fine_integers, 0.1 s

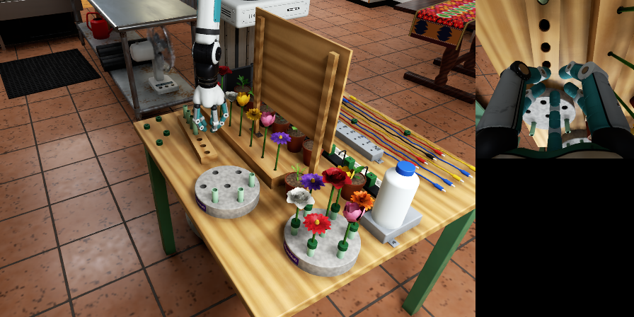R 354 -320 931, 1 0 -100, 87 49 1, 31, tips 0 -23 147, 23 -7 146, 13 19 147, -14 19 147, -22 -7 146. Base. Camera 1276 -750 1578, -68 40 -61, 50 87 1
35354,-32043,93068,15787,27087,82,3066,0,-2321,14658,2252,-736,14628,1343,1884,14704,-1385,1915,14662,-2226,-744,14646,0,0,0

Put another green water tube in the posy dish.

29872,-32431,92729,15821,27118,33,3029,0,-2311,14656,2261,-749,14625,1344,1898,14701,-1372,1940,14666,-2183,-759,14639,-17,-5,0
